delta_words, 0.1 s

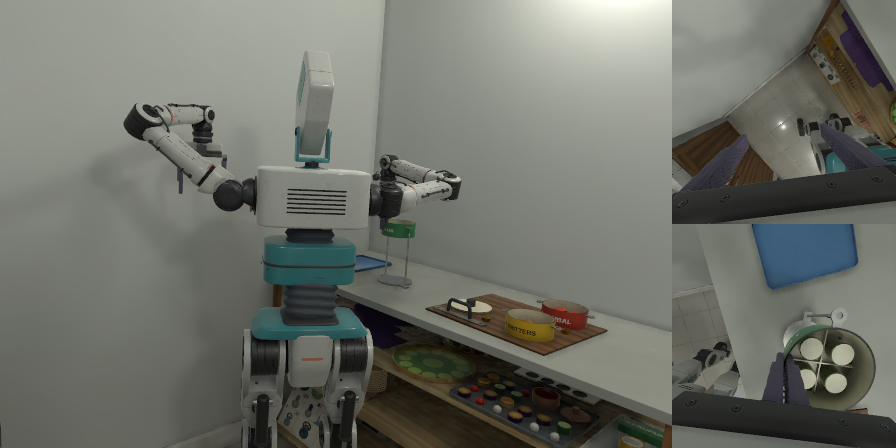R 210 293 1939, -1 100 0, 94 1 35, 3. L -455 164 1676, 0 100 0, 98 0 19, 128. Base. Camera 527, 1 15 99, 100 -6 0

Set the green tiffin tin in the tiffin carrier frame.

R down 9 tipaway 0 close 3 L right 0
